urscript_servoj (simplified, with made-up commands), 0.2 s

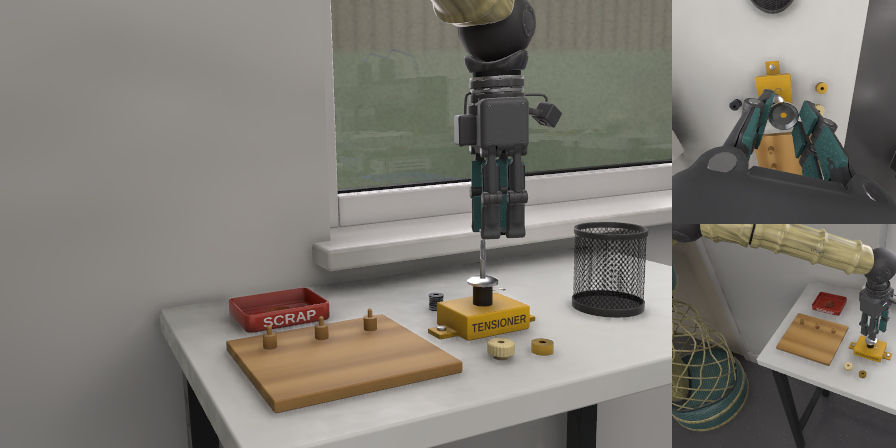R joints 128 42 5 62 -34 -63 -130, 815 -719 1073, 0 -1 -100, -91 -41 1, 36. Torso joints 736. Base. Camera -9 -852 1222, 91 38 -18, 38 -92 -4
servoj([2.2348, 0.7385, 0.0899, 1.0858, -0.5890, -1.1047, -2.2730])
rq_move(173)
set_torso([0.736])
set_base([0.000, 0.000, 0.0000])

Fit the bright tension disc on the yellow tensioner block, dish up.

servoj([2.2259, 0.7635, 0.1619, 1.0933, -0.6597, -1.1211, -2.6002])
rq_move(183)
set_base([0.000, 0.000, 0.0002])
